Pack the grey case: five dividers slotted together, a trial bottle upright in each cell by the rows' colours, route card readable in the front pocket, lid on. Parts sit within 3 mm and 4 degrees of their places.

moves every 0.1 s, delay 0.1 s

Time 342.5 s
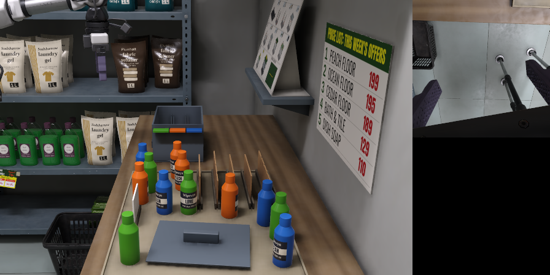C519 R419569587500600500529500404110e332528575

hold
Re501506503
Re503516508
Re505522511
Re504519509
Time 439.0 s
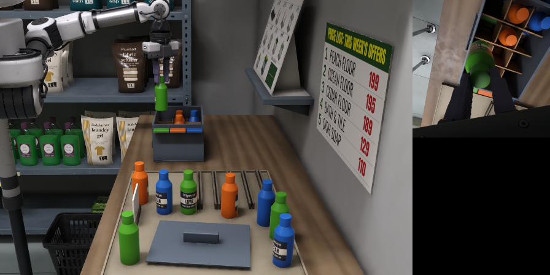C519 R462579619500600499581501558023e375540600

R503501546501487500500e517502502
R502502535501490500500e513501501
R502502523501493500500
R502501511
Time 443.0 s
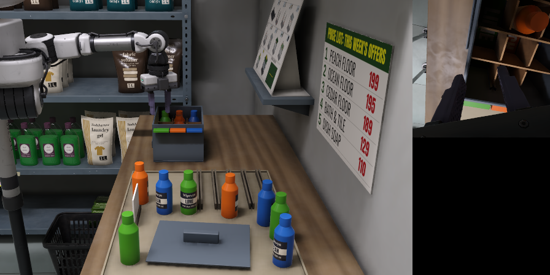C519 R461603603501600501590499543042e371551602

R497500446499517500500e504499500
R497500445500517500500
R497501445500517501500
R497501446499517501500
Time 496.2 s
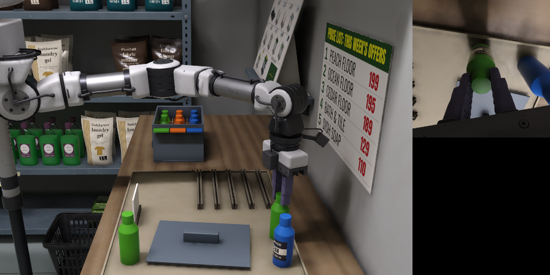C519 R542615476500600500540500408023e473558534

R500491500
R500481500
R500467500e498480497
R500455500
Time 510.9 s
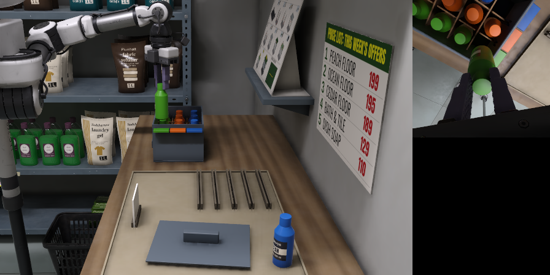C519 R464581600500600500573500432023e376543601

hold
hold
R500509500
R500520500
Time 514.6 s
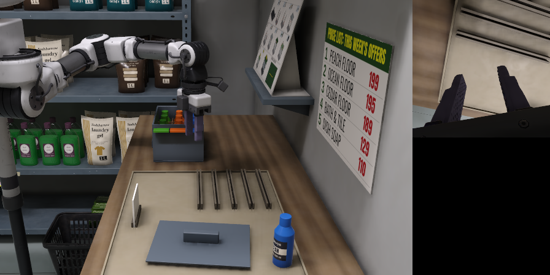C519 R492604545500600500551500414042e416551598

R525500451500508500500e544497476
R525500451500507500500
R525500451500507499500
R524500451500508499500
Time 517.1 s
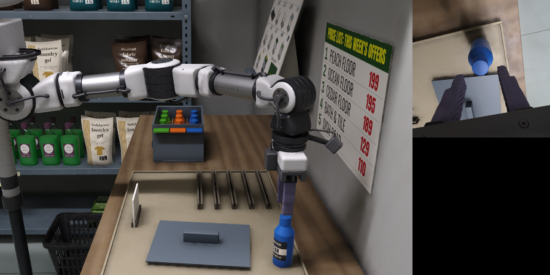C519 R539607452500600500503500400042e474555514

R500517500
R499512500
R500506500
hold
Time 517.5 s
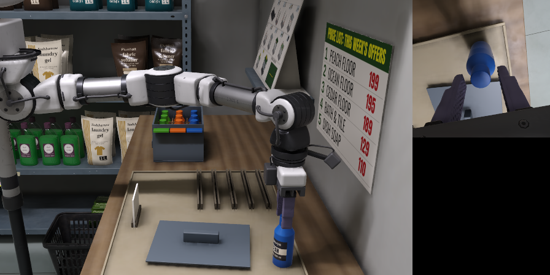C519 R540614452500600500503500400042e475559515

R500500500
R500500500500500500460
R500500500500500500460
R500500500500500500460
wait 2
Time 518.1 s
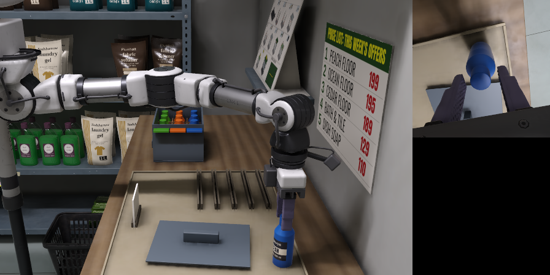C519 R540614452500600500503500400042e475559515

R500500500500500500469
hold
hold
R500498500
R500492500e499492500
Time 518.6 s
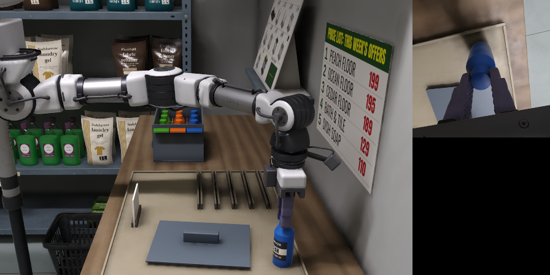C519 R540614452500600500503500400023e475559515

R500481500
R500466500
R499454500
R499448502
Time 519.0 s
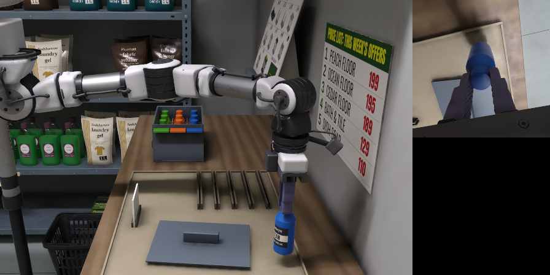C519 R540604452500600500503500400023e474554514

R498448507500501500500e495473498
R494455520500503500500e494474515
R489465534500505500500e494480534
R486479544500507500500e493489548
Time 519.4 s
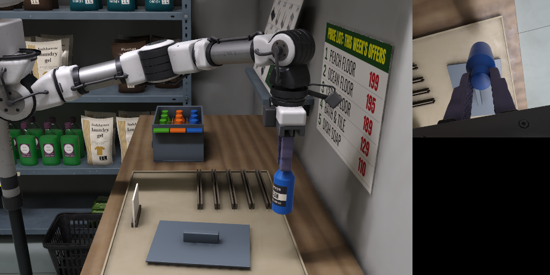C519 R538583458501600500500500400023e472543515

R484490549500508500500e491494554
R483497551500508501500e488498554
R482499552500508501500e485500552
R483501552500508501500e482502550
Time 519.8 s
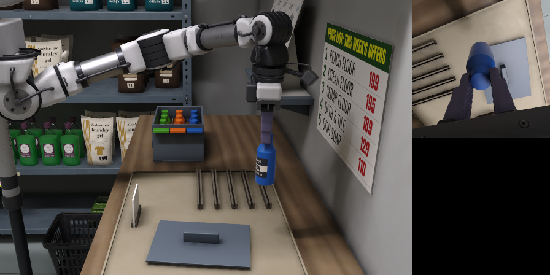C519 R530579479501600500489500401023e468540538

R483500552500508500500e480502547
R483500552500508500500e477502545
R483500552500507501500e476502541
R483500552500507501500e474504539
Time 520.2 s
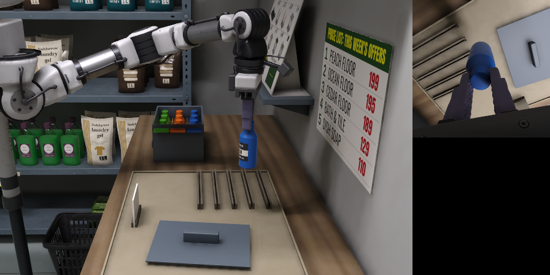C519 R523579502501600500477500403023e459541559

R483500552500508500500e473505537
R483500552501508500500e470503535
R483500552501508500500e466491531
R482500552500508501500e465491528
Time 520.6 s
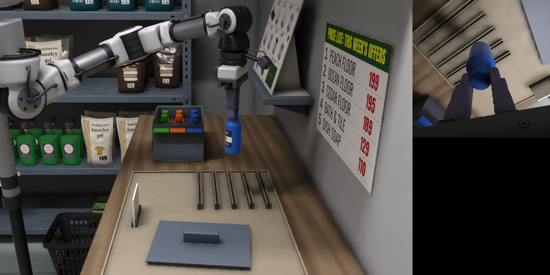C519 R515579524501600500465500406023e447542576

R482499552500508501500e466498526
R483500551500508500500e468504524
R484500551500507500500e469507522
R483500552500507500500e466499519
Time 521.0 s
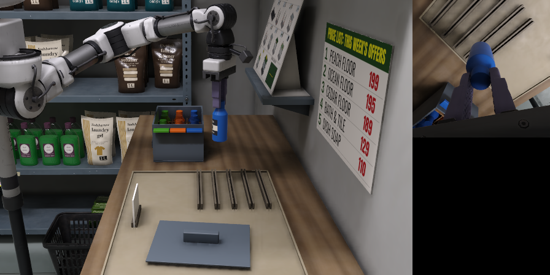C519 R507579547500600500454500411023e432541588

R483500552501508500500e465491515
R483500552501508500500e468495513
R483500552500508500500e470504513
R483500552500508500500e474505511
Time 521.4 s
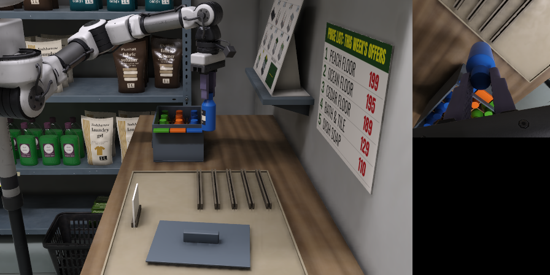C519 R500579570500600500444500417023e417540595

R483500551500507500500e477505509
R483501549501507500500e478506508
R485502546501507500500e481505506
R489502535500506500500e485498503
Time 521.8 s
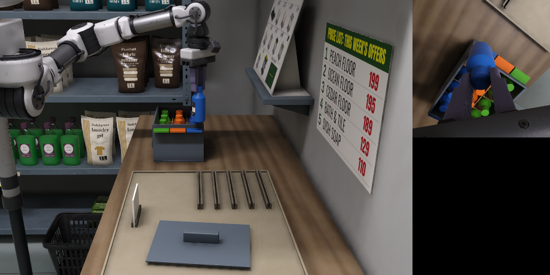C519 R492580592500600500435501424023e406543599

R493502523e489491500
R496500511501501500500e494489498
R499500503
hold
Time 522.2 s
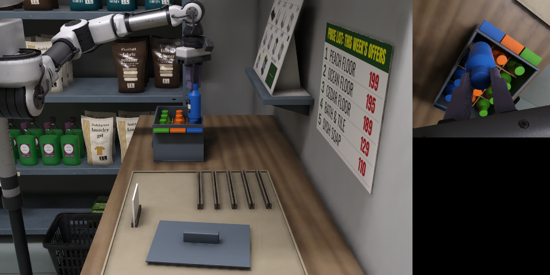C519 R489581601500600501432501427023e401541600

hold
R499506499499500500500
R499515499
R500525500
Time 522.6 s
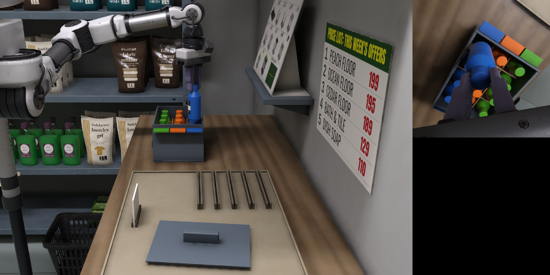C519 R489583600500600500432500427023e401541600

R500532500e498514504
R500535499e497515504
R500536500e498517504
R500535500e497519504
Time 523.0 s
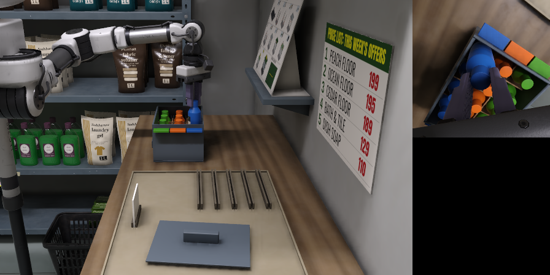C519 R489597600500600500432500427023e400547601

R500534500e499517503
R500530500e499514502
R500524500e501511501
R500518500
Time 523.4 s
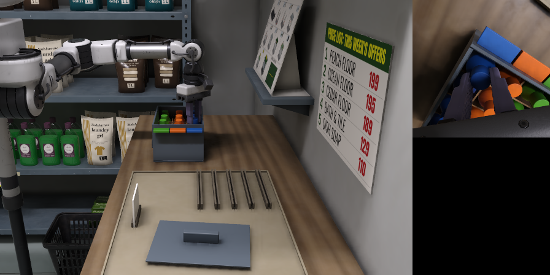C519 R489611600500600500432500427023e399555603

R500512499
R500506499
hold
hold
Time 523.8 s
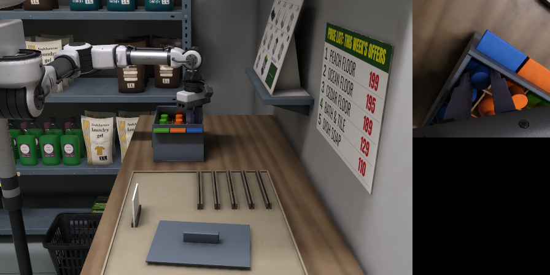C519 R489615600500600500432500427023e399558603

R500501500500501500510
R500501500500500500507
hold
hold
hold
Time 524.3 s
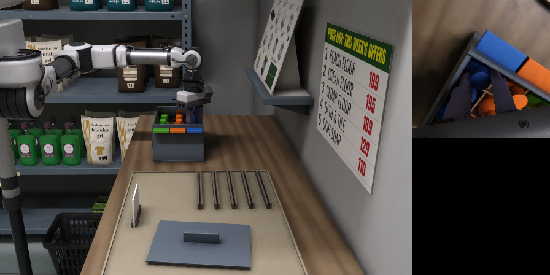C519 R489615600500600500432500427031e399558603

hold
R500496500
R500490500
R500483500
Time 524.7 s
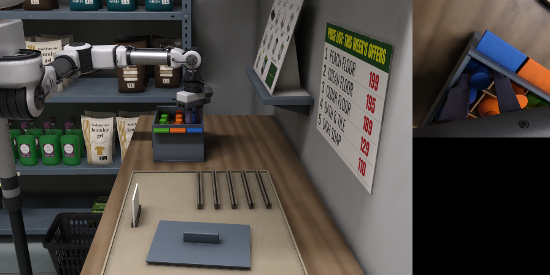C519 R489615600500600500432500427030e399558603

R499477500
R497478493500499500540e498487499
R494484482500496500540e496487499
R490491469500493500540e493492500
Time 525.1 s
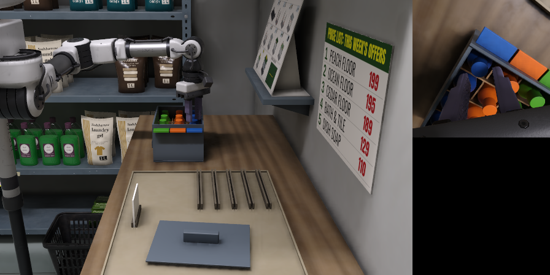C519 R489606599501600500432500427030e399553603

R486496459499491500540e492494500
R483498453499490501540e493494500
R482500450500489501540e495495500
R483500450500489500540e498493499
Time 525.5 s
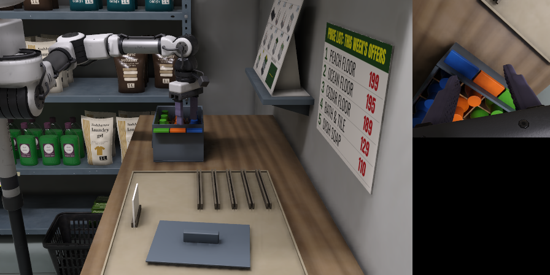C519 R483604582500600500442500419064e395550603

R484500451500489500528e501494499
R483499451499489500500e504493498
R483500450499490500500e508491497
R483500450499490500500e511490496
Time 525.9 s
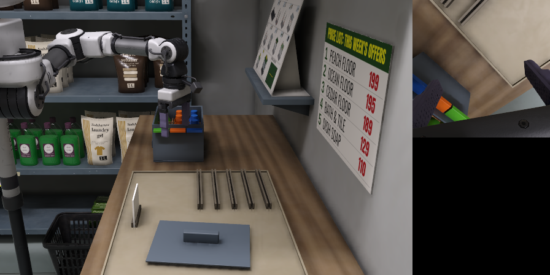C519 R476604561501600500456501410106e396547602

R483500450499489501500e516490495
R483501451499489501500e519490494
R483502451500489500500e523489492
R483503451500489500500e527489490
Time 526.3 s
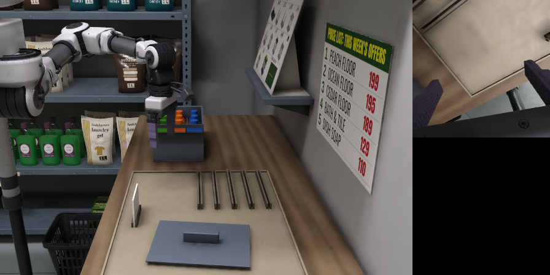C519 R469604539500600500471500404106e402542600

R483504451499490501500e531489487
R483506451499490500500e534488484
R483508451499489500500e538492482
R484510454499489500500e543508482
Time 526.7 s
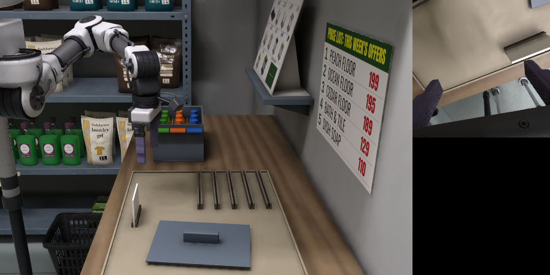C519 R461606517500600500487500401106e415537594

R485514457500490501500e546513480
R488517467500493501500e537507480
R493517480499496500500
R497512491
